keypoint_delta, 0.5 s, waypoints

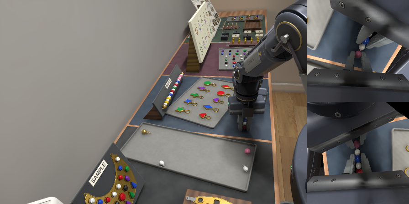R 265 584 733, -27 82 -51, -88 0 47, 15. L 245 586 692, 0 100 2, 99 0 -12, 15. Base. Camera 1440, -7 53 84, 99 14 0

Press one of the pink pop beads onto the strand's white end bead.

R497500493486501507512501493 L506499511486501503516501499 B500500500
